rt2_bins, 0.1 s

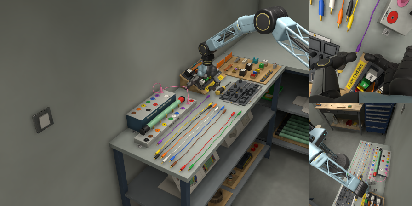R 842 -353 63, 1 -1 -100, 97 24 1, 19, tips 0 -22 157, 30 125 157, 0 20 160, -30 123 159. Base. Camera 141 1331 1099, 46 -71 -52, -86 -51 -7

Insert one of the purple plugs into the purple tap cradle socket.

0 128 128 127 128 128 128 223 128 128 128 128 128 128 128 128 128 128 128 128 128 128 128
